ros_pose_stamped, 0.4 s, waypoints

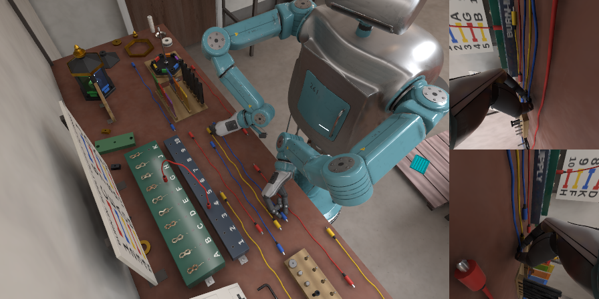R 428 -216 17, 2 -76 -65, 100 0 2, 1, tips 14 35 124, 16 59 125, 6 44 71. L 432 199 16, 4 76 -65, -100 2 -3, 1, tips 15 -35 124, 16 -57 126, 6 -43 72. Base. Camera 753 401 890, -28 -48 -83, -85 52 -2
right_pose: {position: {x: 0.4284, y: -0.2161, z: 0.0167}, orientation: {x: 0.646, y: 0.639, z: -0.287, w: 0.303}}
right_gripper: {position: 0.0014}
right_thumb: {thumb_x: 0.0144, thumb_y: 0.0347, thumb_z: 0.1239}
right_index: {index_x: 0.0159, index_y: 0.0586, index_z: 0.1249}
right_middle: {middle_x: 0.0062, middle_y: 0.0437, middle_z: 0.0712}
left_pose: {position: {x: 0.4320, y: 0.1989, z: 0.0159}, orientation: {x: -0.641, y: 0.645, z: 0.280, w: 0.309}}
left_gripper: {position: 0.0005}
left_thumb: {thumb_x: 0.0147, thumb_y: -0.0348, thumb_z: 0.1242}
left_index: {index_x: 0.0158, index_y: -0.0574, index_z: 0.1258}
left_middle: {middle_x: 0.0062, middle_y: -0.0433, middle_z: 0.0719}
base: {forward: 0.0000, left: 0.0000, turn_left: 0.000}

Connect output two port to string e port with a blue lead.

right_pose: {position: {x: 0.4548, y: -0.2032, z: 0.0818}, orientation: {x: 0.673, y: 0.658, z: -0.224, w: 0.254}}
right_gripper: {position: 0.0000}
right_thumb: {thumb_x: 0.0152, thumb_y: 0.0389, thumb_z: 0.1227}
right_index: {index_x: 0.0165, index_y: 0.0542, index_z: 0.1240}
right_middle: {middle_x: 0.0062, middle_y: 0.0438, middle_z: 0.0667}
left_pose: {position: {x: 0.4527, y: 0.1976, z: 0.0719}, orientation: {x: -0.662, y: 0.667, z: 0.235, w: 0.250}}
left_gripper: {position: 0.0003}
left_thumb: {thumb_x: 0.0157, thumb_y: -0.0413, thumb_z: 0.1227}
left_index: {index_x: 0.0169, index_y: -0.0517, index_z: 0.1241}
left_middle: {middle_x: 0.0062, middle_y: -0.0434, middle_z: 0.0673}
base: {forward: 0.0001, left: 0.0000, turn_left: 0.000}
